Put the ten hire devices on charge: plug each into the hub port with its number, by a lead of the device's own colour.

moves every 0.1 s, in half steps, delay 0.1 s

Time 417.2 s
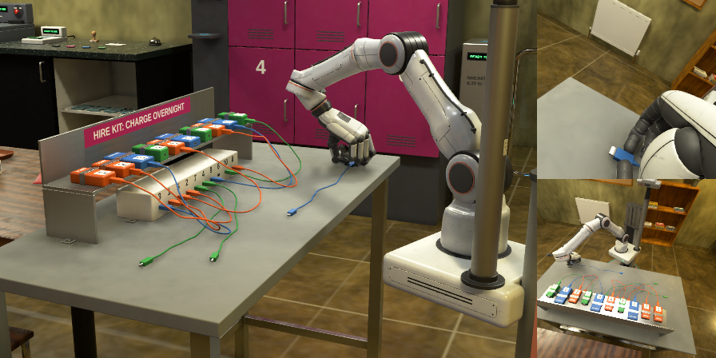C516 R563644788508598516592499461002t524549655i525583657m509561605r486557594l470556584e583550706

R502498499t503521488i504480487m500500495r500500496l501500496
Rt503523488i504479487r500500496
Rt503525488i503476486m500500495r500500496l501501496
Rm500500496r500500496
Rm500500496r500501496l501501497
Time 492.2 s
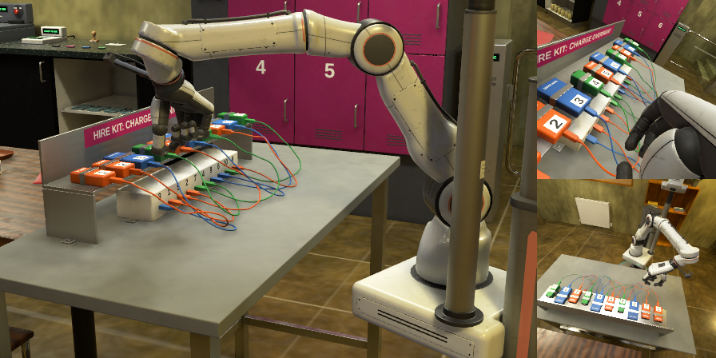C516 R445597637484598508539499592008t524546654i525588656m509562605r486558594l469555585e552536611

B490530500
B494518500
hold
hold
hold
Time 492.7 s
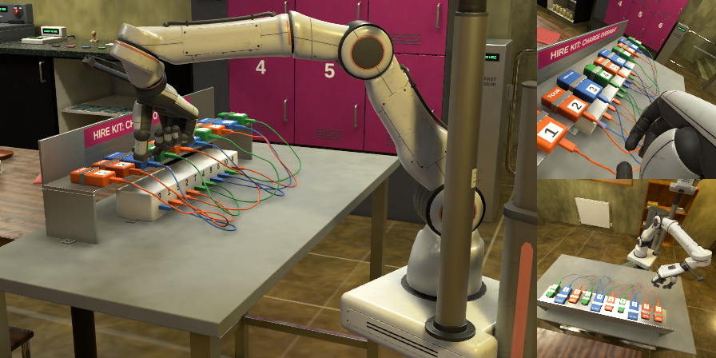C516 R440597627484598508539499592008t524546654i525588656m509562605r486558594l469555585e545536598

hold
hold
hold
hold
R487506506
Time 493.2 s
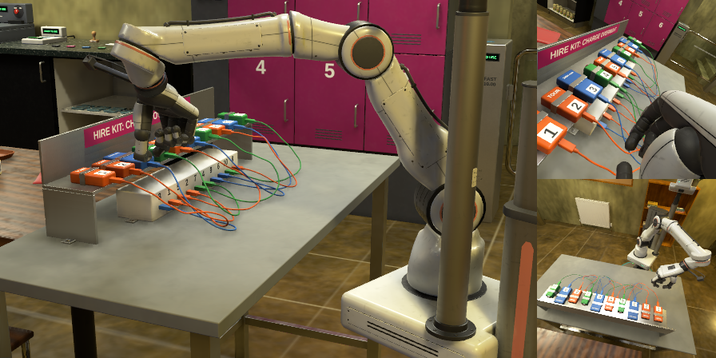C516 R440597627484598507539499592008t524546654i525588656m509562605r486558594l469555585e545536598

R470514514
R451526525
R439530531
R445528526
R461520518
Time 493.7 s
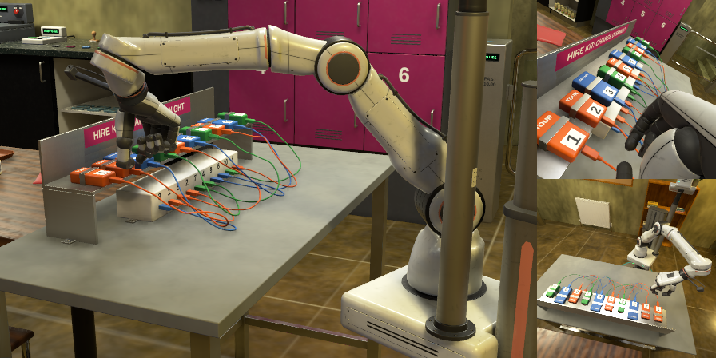C516 R428603633485599507539499592008t524546654i525588656m509562605r486558594l469555585e535543599

R483506510
R497500502
hold
hold
R497504502
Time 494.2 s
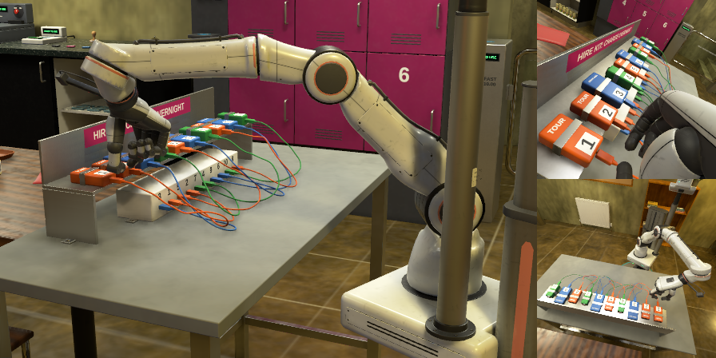C516 R424605634485599507539499592008t524546654i525588656m509562605r486558594l469555585e530548600

R489512505
R483524510
R480530509
R486528508
R493520505
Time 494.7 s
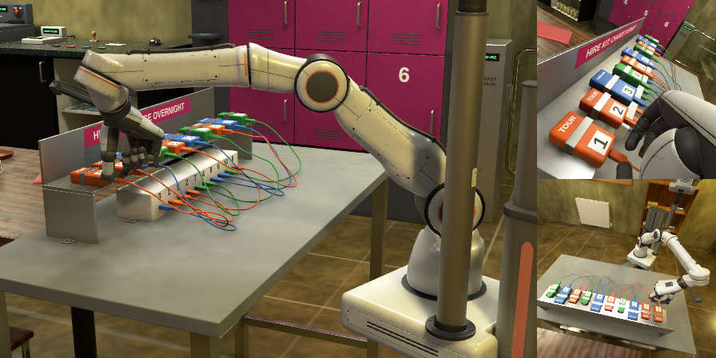C516 R420611636485599507539499592008t524546654i525588656m509562605r486558594l469555585e526552601

R500508503
hold
hold
hold
Rt500505500i500495500
hold
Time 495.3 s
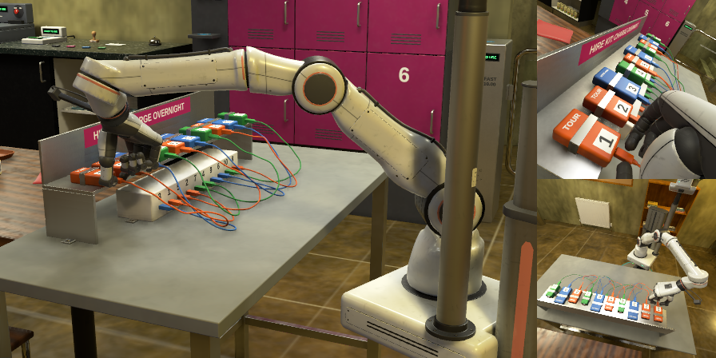C516 R419613637484598507539499592008t524546654i525588656m509562605r486558594l469555585e525553601

hold
Rt500503500i500495500
Rt500497500i500495500
Ri500495500
Rt501503498i501496497m500500499l501500499
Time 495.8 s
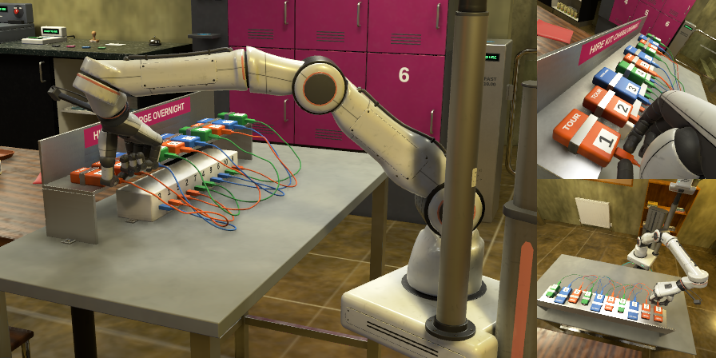C516 R419613637484598507539499592001t524549654i526582657m509562605r486558594l469555585e525553601

Rt502515494i503487492m500500496r500500496l501501497
R502498499t503524489i504480487m500500495l501501496
Rt503524488i504478486m500500495r500500496l501501496
Rt503523488i504477485m500500495r500500496l501501496
Ri503476485m500500496r499500496
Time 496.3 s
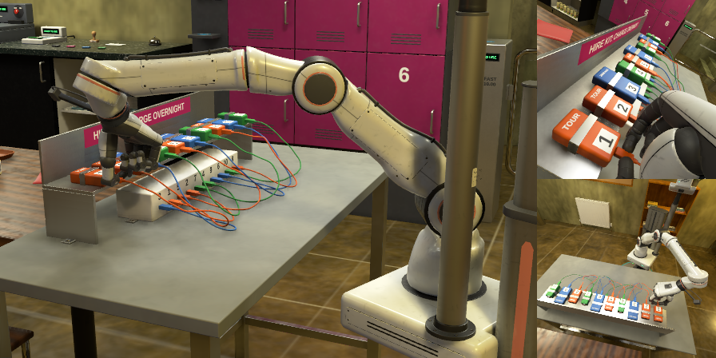C516 R419613637484599507539499592000t525553653i528580656m509562599r486558589l470557580e525553601

Rm500500496r499501496l500501497
Rm500500496r500501496l500501497
Rm500500496r500501496l500501497
Rm500500496r500501496l500501497
R500496500501502502500
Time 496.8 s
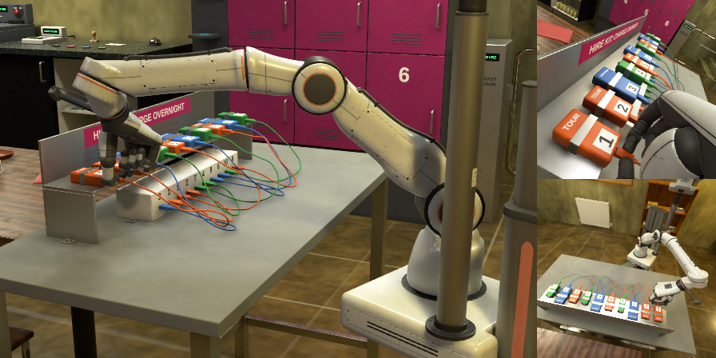C516 R419613637484599507539499592000t524553653i527580656m509562593r486558583l469558575e525553601

R496496501501506504500t504523488m500501497r499501497l500501497
R491498501501508504500
R490498503502508506500i504477486m500502498r500502498
R491498504502506503500
hold
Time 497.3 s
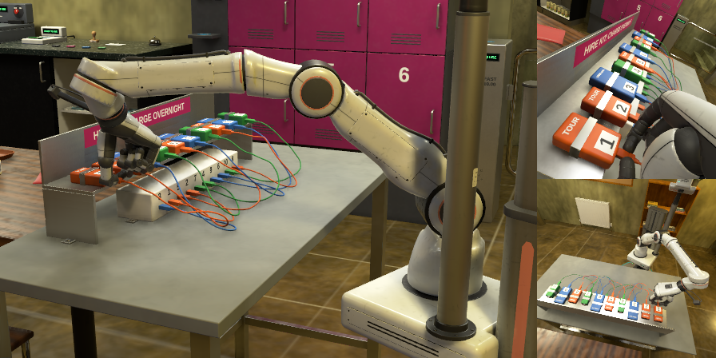C516 R418613637482598509545500589000t523553653i526580656m509563589r486560579l469560572e523555601

hold
R493498505
hold
R495498503t503512495i503487494
R502498503t501500500i500499500
R504498502t500499500i500501500
R504500502500500500500t500499499
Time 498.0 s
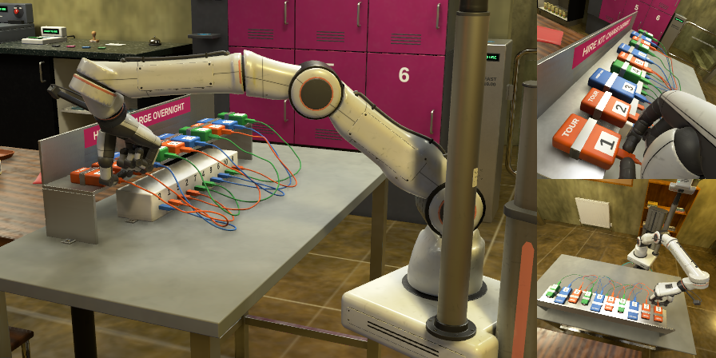C516 R418613637481598510546500589000t522553654i527581657m509564589r486561579l469560572e523555600

Rt500499499i500501499
Rt500498500i499502500
Rt500498500i499503500
Rt500498500
Rt501498500i500501500
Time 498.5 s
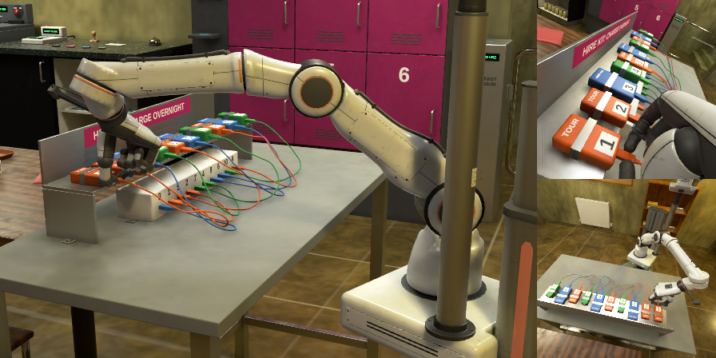C516 R418613637481598510546500589003t522549653i525584656m509564589r486561579l469560572e523554601

Rt500499500
R504496502t501500500m500499503r500499502l500499502
Rt501500501m500499508r500496504
Rt502500501i500501500m500499508r500499507l501497507
Rm500499508r500500506
R503496498t501497501i499503500m500500503r500500505l501499504
